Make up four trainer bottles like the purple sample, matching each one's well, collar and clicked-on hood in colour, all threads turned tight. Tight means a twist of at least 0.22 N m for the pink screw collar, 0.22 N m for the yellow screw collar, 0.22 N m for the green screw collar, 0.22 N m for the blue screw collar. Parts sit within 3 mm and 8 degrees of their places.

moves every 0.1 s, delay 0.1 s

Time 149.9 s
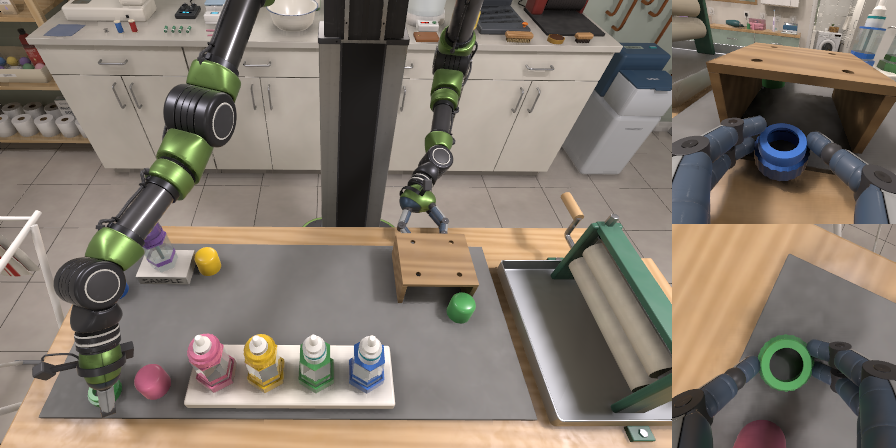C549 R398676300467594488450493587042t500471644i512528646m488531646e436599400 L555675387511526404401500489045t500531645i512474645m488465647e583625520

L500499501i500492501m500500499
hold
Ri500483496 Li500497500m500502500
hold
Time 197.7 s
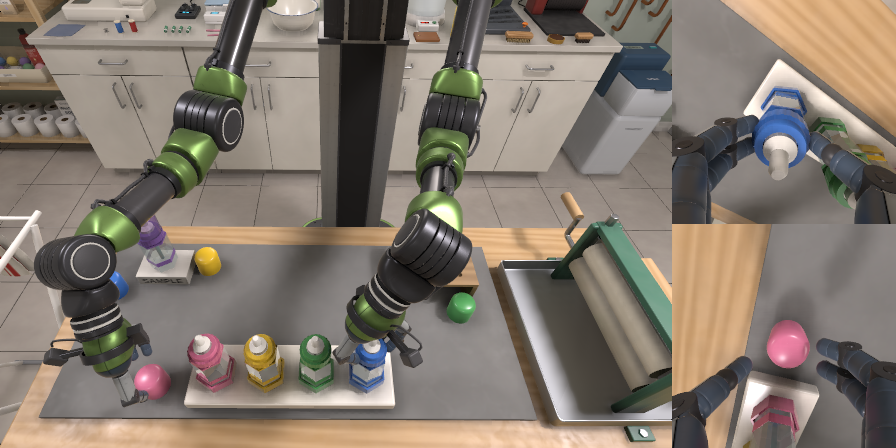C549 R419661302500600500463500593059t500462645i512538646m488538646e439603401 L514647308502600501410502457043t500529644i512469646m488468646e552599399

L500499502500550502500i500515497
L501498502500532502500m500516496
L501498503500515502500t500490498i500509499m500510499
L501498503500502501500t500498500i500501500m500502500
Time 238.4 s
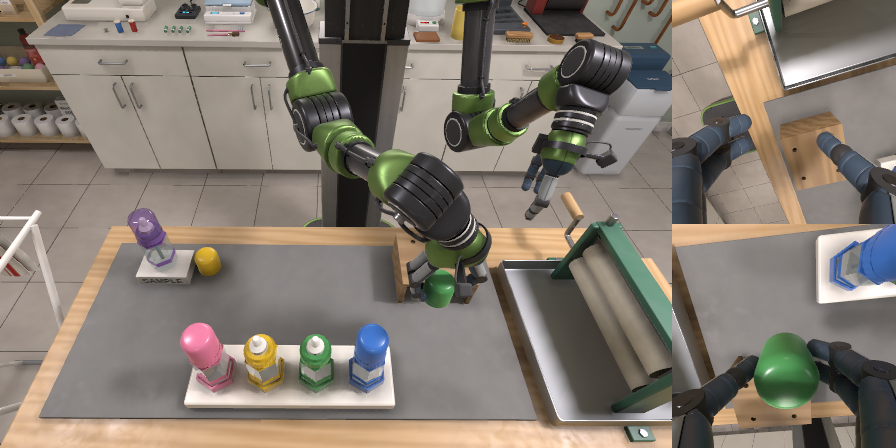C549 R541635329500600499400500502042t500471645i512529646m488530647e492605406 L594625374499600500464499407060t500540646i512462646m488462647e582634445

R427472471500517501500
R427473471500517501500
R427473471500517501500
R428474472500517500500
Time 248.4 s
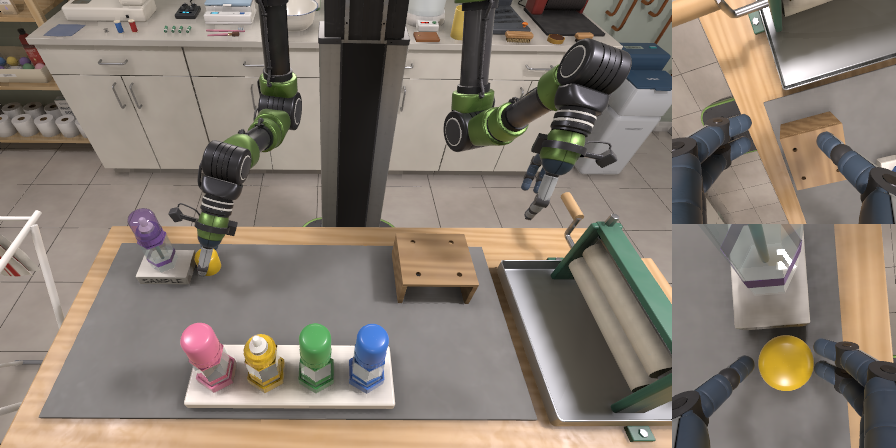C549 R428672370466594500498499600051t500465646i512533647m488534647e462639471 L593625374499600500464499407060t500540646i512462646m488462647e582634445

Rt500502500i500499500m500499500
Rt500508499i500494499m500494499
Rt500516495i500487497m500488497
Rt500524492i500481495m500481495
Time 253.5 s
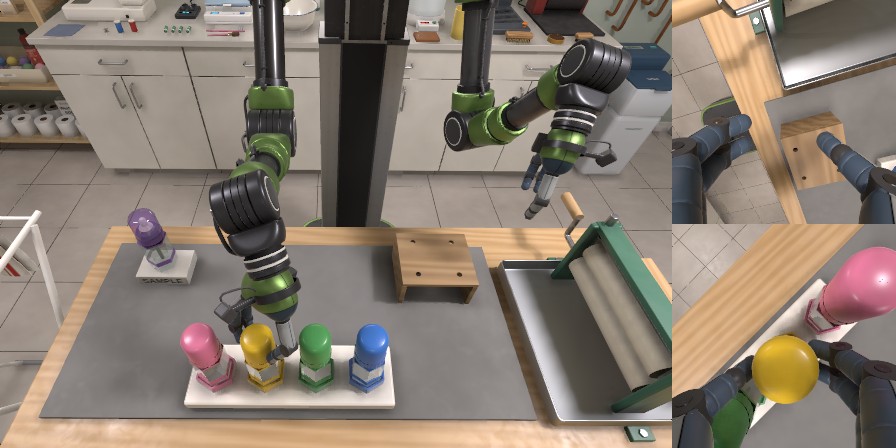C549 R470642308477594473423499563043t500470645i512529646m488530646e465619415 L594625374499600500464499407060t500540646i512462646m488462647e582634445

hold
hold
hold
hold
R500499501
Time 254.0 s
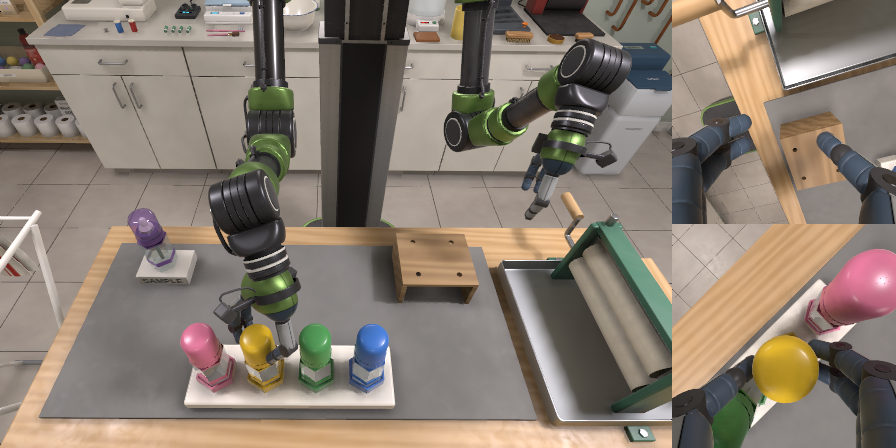C549 R470642307477594473423499563043t500470645i512529646m488530646e465619414 L594625374499600500464499407060t500540646i512462646m488462647e582634445

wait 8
Rt500509498i500493499m500491498
R499500502t500502500i500498500m500498500
R499501502500500499500t500499500i500501500m500501500
Rt500498500i500502500m500502500
Rt500497500i500503500m500503500
Rt500495500i500506500m500505500
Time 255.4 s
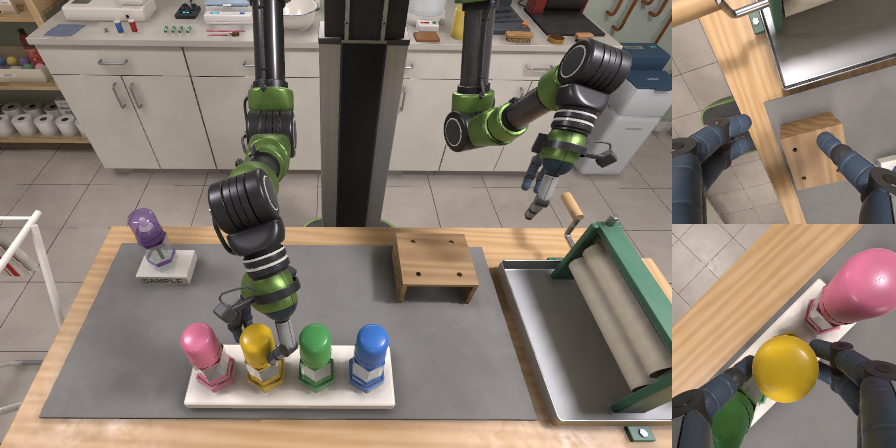C549 R470642308478594474423500563047t500468645i512531647m488532646e465619415 L594625374499600500464499407060t500540646i512462646m488462647e582634445

Rt500494500m500505500
hold
hold
hold
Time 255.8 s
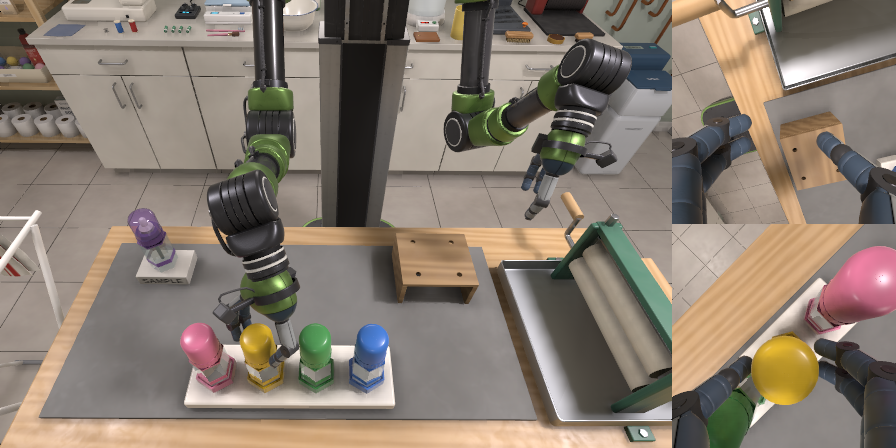C549 R470642308478594474423500563058t500462645i512537646m488537646e465619415 L594625374499600500464499407060t500540646i512462646m488462647e582634445

Ri500501500
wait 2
R500498501
R500495501
R500487501
R499475501
R499459503500501500500
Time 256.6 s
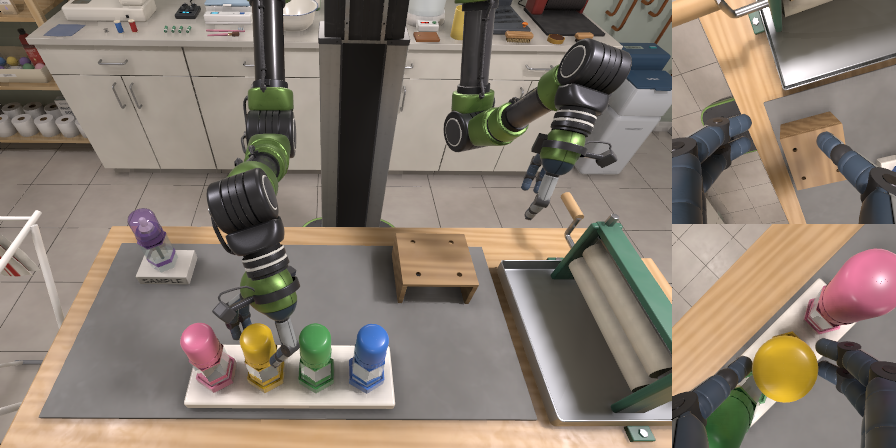C549 R470640308478594474423500563058t500462645i512537646m488537646e465619414 L593625374499600500464499407060t500540646i512462646m488462647e582634445

R496449508502503499500
R492452520504509496500
R485464535507515493500
R479481551510522489500
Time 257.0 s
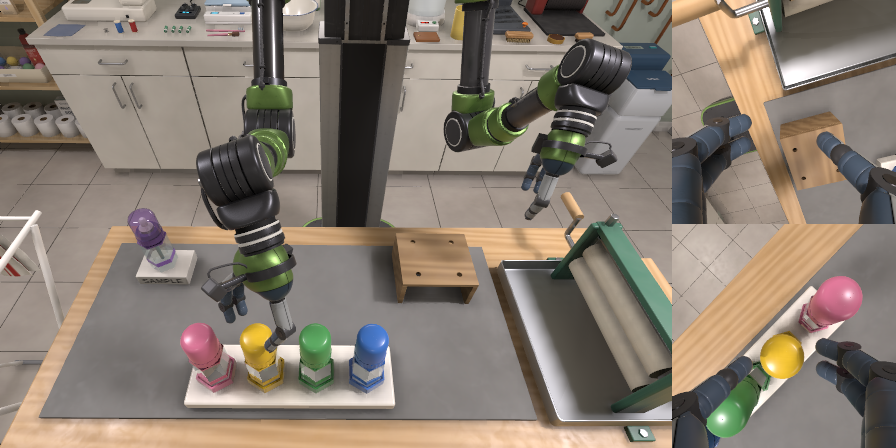C549 R469626311479595477426500567059t500462645i512537646m488537646e464616411 L594625374499600500464499407060t500540646i512462646m488462647e582634445

R474493561512526486500
R472500567512529484500
R473503565511528483500
R478503555508524486500
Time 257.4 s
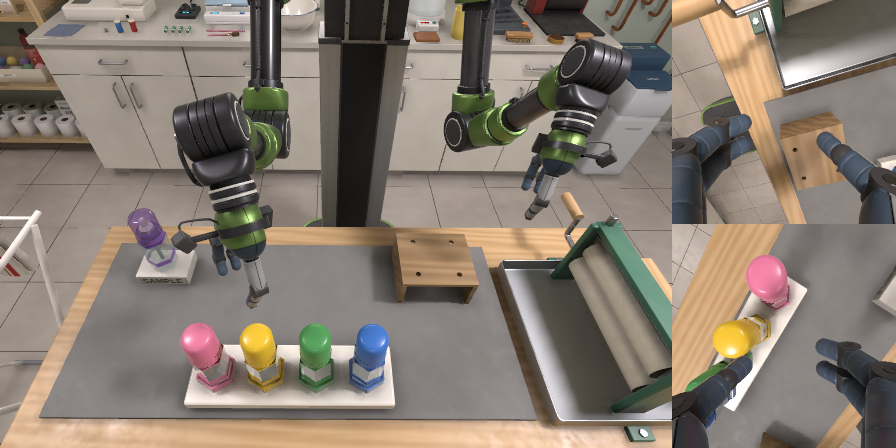C549 R461623329489599492447501585059t500462645i512537646m488537646e460622418 L593625374499600500464499407060t500540646i512462646m488462647e582634445

R483503541506517489500
R490502525504510494500
hold
R499500505501502499500
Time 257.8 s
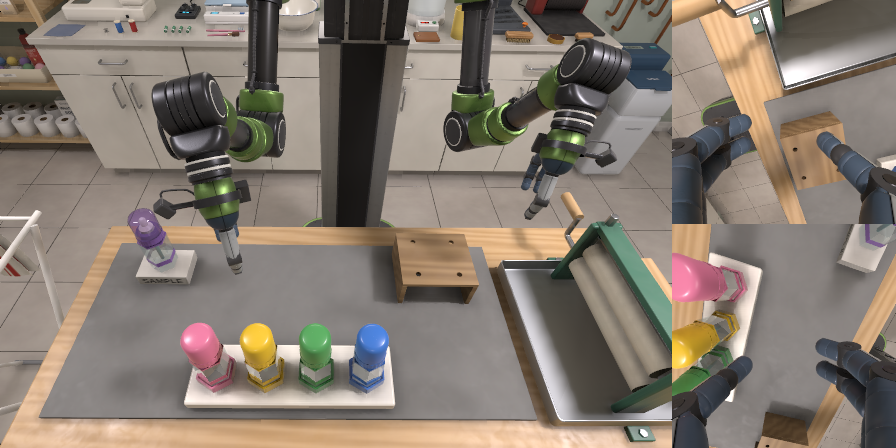C549 R456624341500600499463501593059t500462645i512537646m488537646e457625423 L593625374499600500464499407060t500540646i512462646m488462647e582634445

hold
hold
hold
hold
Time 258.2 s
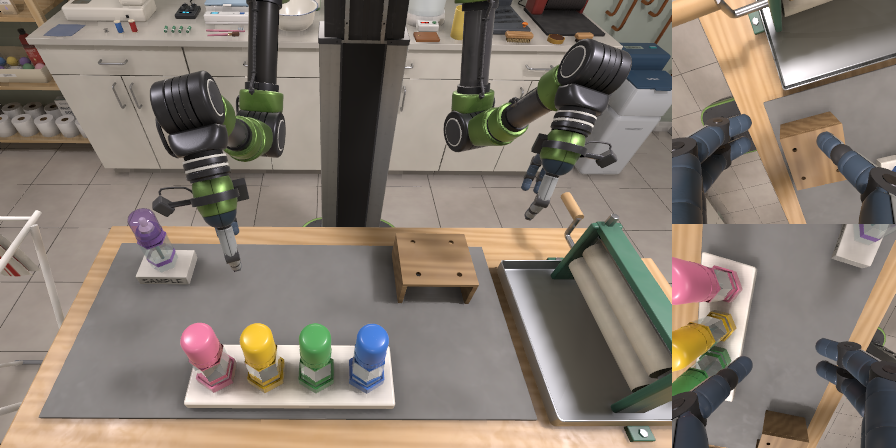C549 R456624342500600500464500593059t500462645i512537646m488537646e457625424 L593625374499600500464499407060t500540646i512462646m488462647e582634445

hold
hold
hold
hold
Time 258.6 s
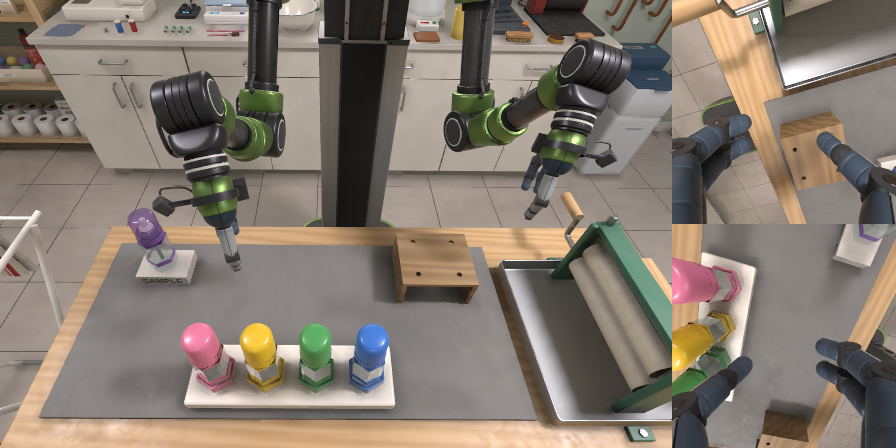C549 R456624342500600500464500593059t500462645i512537646m488537646e457625424 L593625374499600500464499407060t500540646i512462646m488462647e582634445

hold
hold
hold
hold
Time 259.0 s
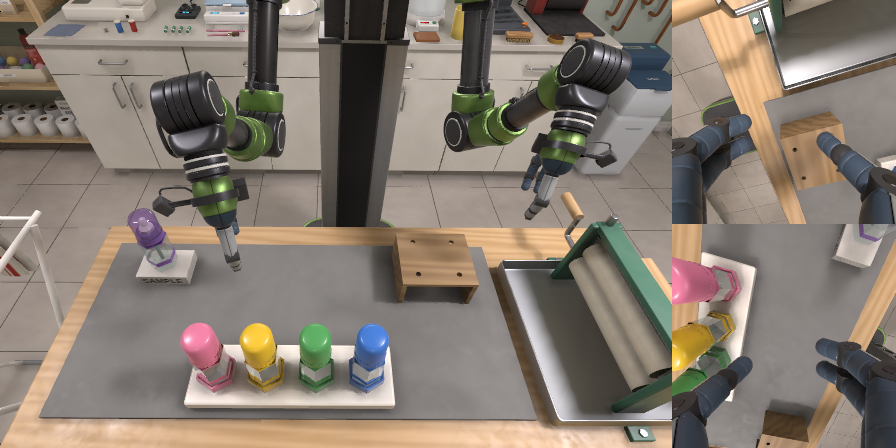C549 R456624342500600500464500593059t500462645i512537646m488537646e457625424 L593625374499600500464499407060t500540646i512462646m488462647e582634445

done
